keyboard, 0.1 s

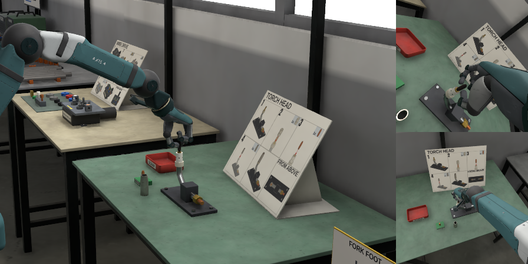R -52 548 1831, 0 100 0, 83 0 55, 1, tips 11 37 104, 26 62 108, 7 45 69. Camera 693, 0 26 97, 100 -1 0

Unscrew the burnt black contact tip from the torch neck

> z3 thumb 1 0 0
